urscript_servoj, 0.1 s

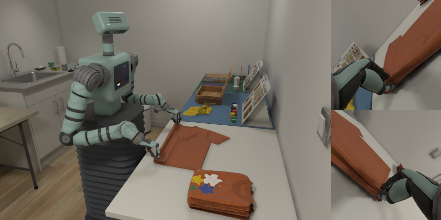R joints -19 18 -17 128 8 -61 42, 343 -221 32, 26 1 -97, 97 -1 26, 0, tips 13 29 105, 18 41 105, 2 41 105. L joints -17 21 -20 128 7 -64 46, 346 216 33, 25 0 -97, -97 0 -25, 0, tips 13 -28 105, 18 -41 105, 3 -38 105. Torso joints 307. Base. Camera 707 -1239 690, -27 90 -35, 96 28 -3
servoj([-0.3351, 0.3162, -0.2953, 2.2427, 0.1412, -1.0730, 0.7265]) # right
rq_move(255) # right
set_thumb([0.013, 0.029, 0.105]) # right
set_index([0.018, 0.041, 0.105]) # right
set_middle([0.002, 0.041, 0.105]) # right
servoj([-0.2961, 0.3719, -0.3413, 2.2392, 0.1275, -1.1093, 0.8083]) # left
rq_move(255) # left
set_thumb([0.013, -0.028, 0.105]) # left
set_index([0.018, -0.041, 0.105]) # left
set_middle([0.003, -0.038, 0.105]) # left
set_torso([0.307])
set_base([0.000, 0.000, 0.0000])

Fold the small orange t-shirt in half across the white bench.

rq_move(214) # right
set_thumb([0.013, 0.021, 0.105]) # right
set_index([0.018, 0.057, 0.106]) # right
set_middle([0.002, 0.059, 0.106]) # right
rq_move(214) # left
set_thumb([0.013, -0.022, 0.105]) # left
set_index([0.018, -0.058, 0.106]) # left
set_middle([0.003, -0.059, 0.106]) # left
set_base([0.000, 0.000, 0.0001])
